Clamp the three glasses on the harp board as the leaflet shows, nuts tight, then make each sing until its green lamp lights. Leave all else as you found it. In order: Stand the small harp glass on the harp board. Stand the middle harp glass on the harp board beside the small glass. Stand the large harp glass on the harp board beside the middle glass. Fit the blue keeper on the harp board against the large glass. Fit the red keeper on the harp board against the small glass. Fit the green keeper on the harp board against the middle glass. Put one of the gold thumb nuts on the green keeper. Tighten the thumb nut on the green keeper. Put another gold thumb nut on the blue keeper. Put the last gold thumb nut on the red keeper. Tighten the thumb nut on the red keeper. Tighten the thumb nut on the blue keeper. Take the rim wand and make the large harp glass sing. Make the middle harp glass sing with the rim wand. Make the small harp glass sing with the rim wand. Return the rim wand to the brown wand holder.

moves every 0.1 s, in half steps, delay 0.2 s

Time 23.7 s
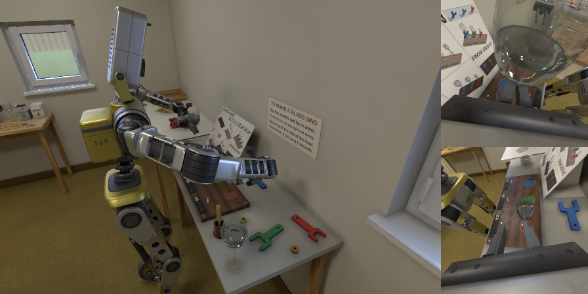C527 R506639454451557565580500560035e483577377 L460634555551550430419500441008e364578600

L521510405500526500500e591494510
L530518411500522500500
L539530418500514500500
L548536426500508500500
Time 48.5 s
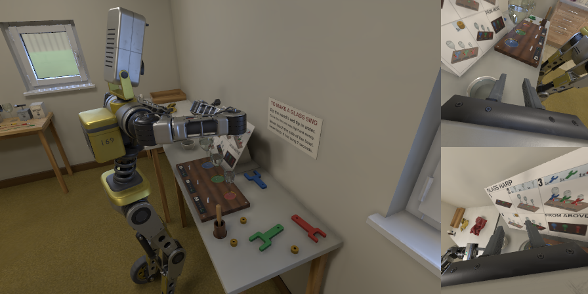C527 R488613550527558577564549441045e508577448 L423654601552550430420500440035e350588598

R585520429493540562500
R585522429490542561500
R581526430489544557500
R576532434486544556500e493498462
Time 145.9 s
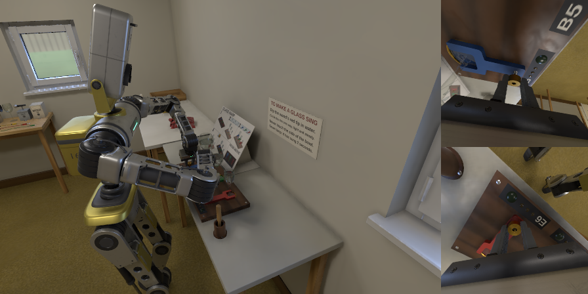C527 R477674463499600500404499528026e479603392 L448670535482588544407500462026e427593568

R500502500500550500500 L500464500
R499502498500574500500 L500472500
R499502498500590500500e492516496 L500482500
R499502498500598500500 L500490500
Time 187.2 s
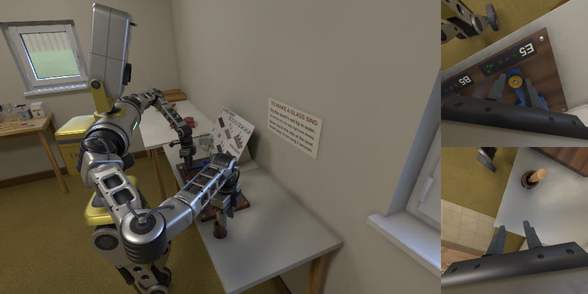C527 R498642395500600500555500584037e456592336 L448675534500600500530500595037e402584576

R502508487 L500488500
R503516471 L502472499
R506532447 L504448492500496500500
R509544425 L507432478500488500503
R511552413 L521438441500472500500
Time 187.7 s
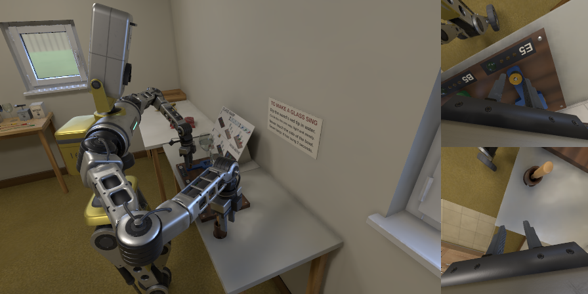C527 R498645391500600500555500584037e454592334 L448671534500600500530500595037e401583577

R510550416 L536454406500458500500e595508485
R509538437 L545462384500448500500e628508473
R507522461 L546464379500444500500
R502510482 L545466377500444500500
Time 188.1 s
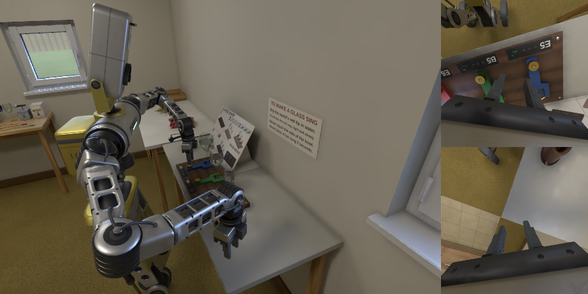C527 R500655373500600500555500584037e445591329 L453659519500600500507500600040e409582576

L545470377498446501500
L546472375498460501500
L546474375500478500500
L546474375499492498500e596498393
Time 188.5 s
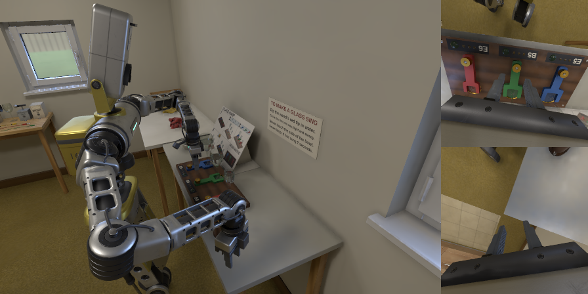C527 R501657370500600500555500584037e443591327 L463652493500600500468500595040e437585563

L546476375e582492385
L546474375
L546474375
L545474377
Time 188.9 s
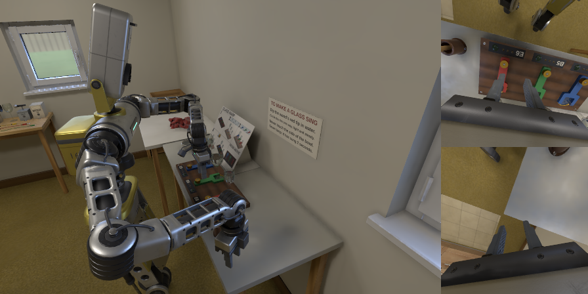C527 R501657370500600500555500584037e443590327 L473647467500600501463499593040e459585540

L545474377
L547474377
L546480379
L537500402
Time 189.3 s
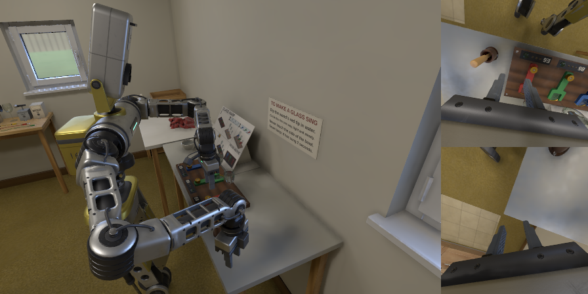C527 R501657370500600500555500584037e443590327 L483641440500600501463499593040e468583514

L529520428
L518528462
L508526487
L503518501
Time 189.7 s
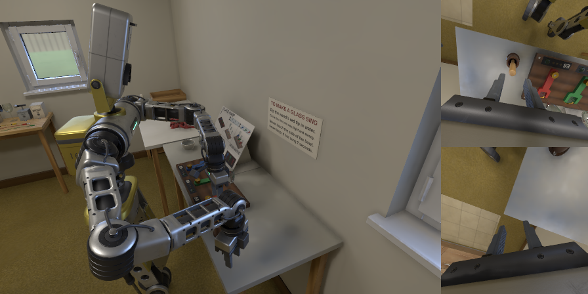C527 R501657370500600500555500584037e443590327 L490642421500600500463499593040e468583491

L501510502
L501506502
hold
hold
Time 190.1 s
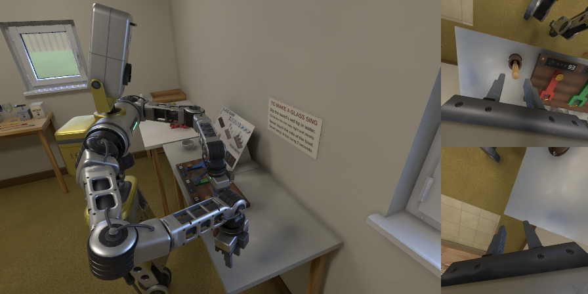C527 R501657370500600500555500584037e443590327 L490645421500600500463500593040e468585489

L500500500
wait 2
L500512500
L498528501
L496548501
L498562501
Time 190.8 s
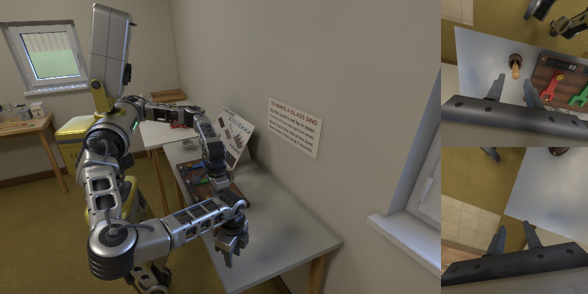C527 R501657370500600500555500584037e443590327 L490646421500600500463500593040e468585489

L498564501
L499556503
L500542500
L500528500
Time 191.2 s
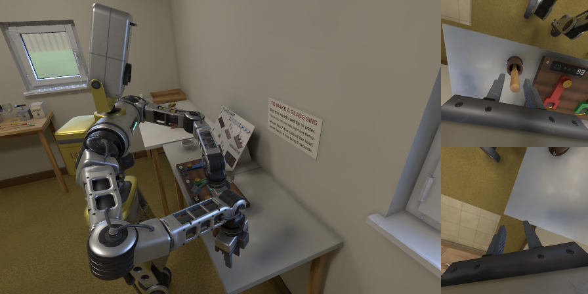C527 R501657370500600500555500584037e443590327 L490658421500600500463500593040e466591488

L500514500
hold
hold
L500500500501500502468
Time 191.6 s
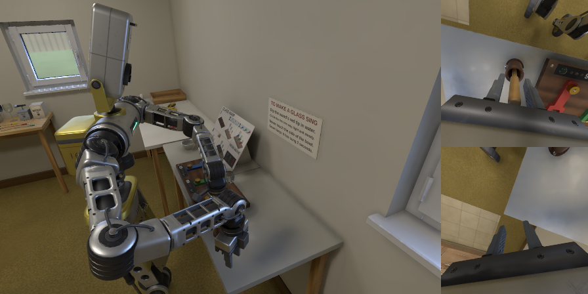C527 R501657370500600500555500584037e443590327 L490665421500600500463500593040e466595487

hold
hold
L500500500
hold
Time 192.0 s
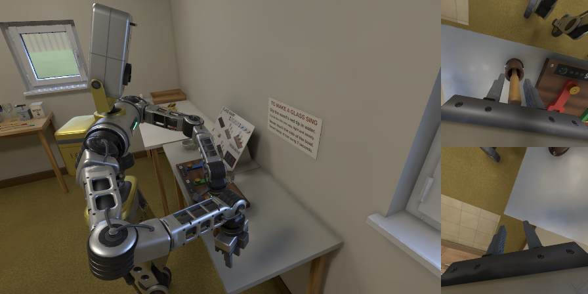C527 R501657370500600500555500584037e443590327 L490665421500600500463499593040e465595487

hold
hold
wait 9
L500488500
L500472500
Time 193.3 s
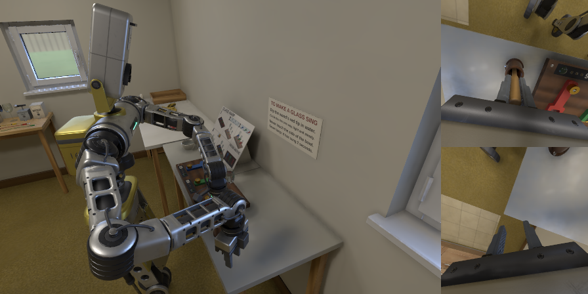C527 R501657370500600500555500584037e443590327 L490665421500600500463500593017e465595487

L500444500
L498422505
L491414529
L483424559502500499500
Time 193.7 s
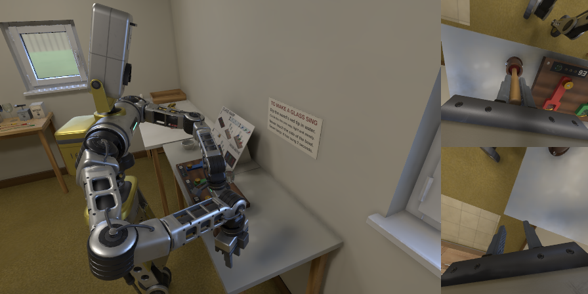C527 R501657370500600500555500584037e443590327 L490656421500600500463500593017e466592488

L472454595506498500500
L464482619509500501500
L460498631511500502500
L460500636513500502500
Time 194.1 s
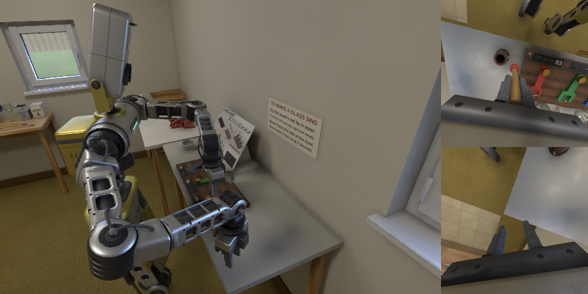C527 R501657370500600500555500584037e443590327 L485643436501600503462498593017e469583502

L461500635513500502500
L461500633513500502500
L460500636513500502500
L460500636513500500500
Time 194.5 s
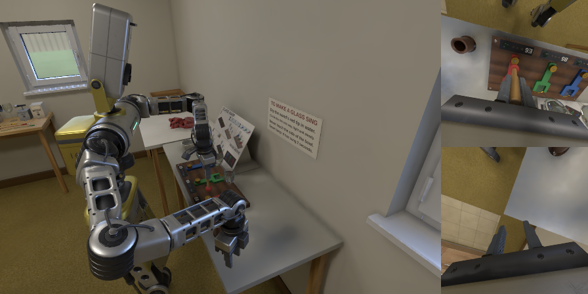C527 R501657370500600500555500584037e443590327 L477643464501599511463490592017e465580526

L461500635513500500500
L461500633513500502500
L461498633513500502500
L460498636513500500500
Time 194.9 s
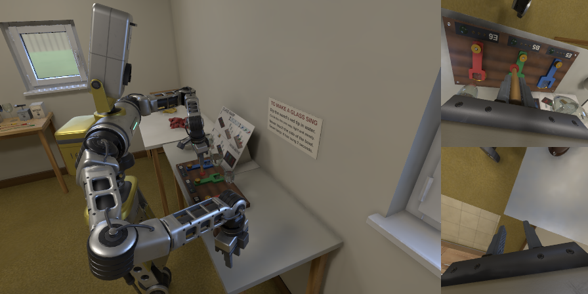C527 R501657370500600500555500584037e443590327 L469642493501598519463483591017e453578549

L460498636513498500500
L461498633513498500500
L461498633513500502500
L461498633513500502500
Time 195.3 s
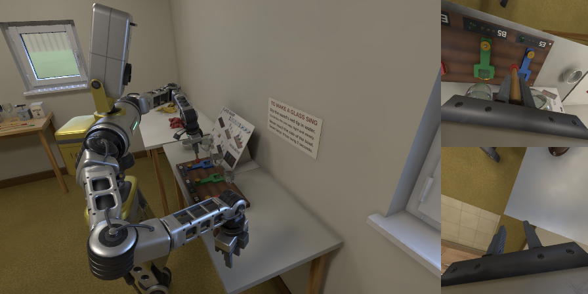C527 R501657370500600500555500584037e443590327 L460642521501596527462475589017e431576568

L461498633513500500500
L461498633513500500500
L461498633513500500500
L463496632513500500500
